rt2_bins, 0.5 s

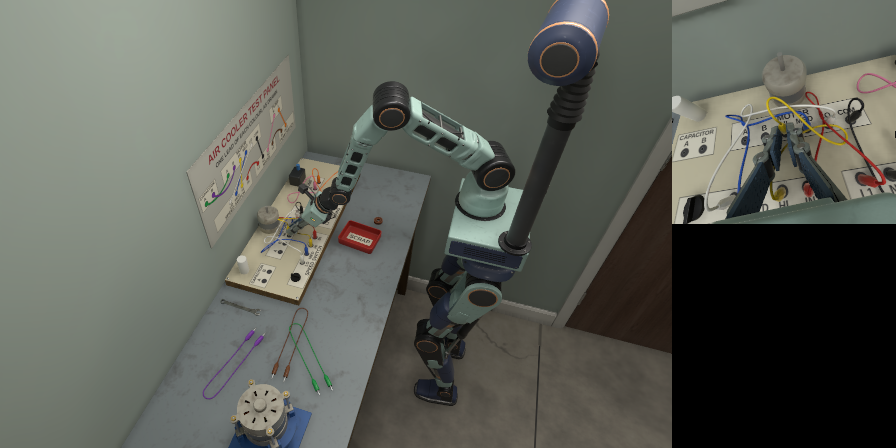R 615 113 72, 63 3 -78, 5 -100 1, 11. Base. Camera 92 1110 1245, 24 -65 -72, -95 -32 -2

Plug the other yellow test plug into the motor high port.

0 126 128 115 128 128 128 255 128 128 128
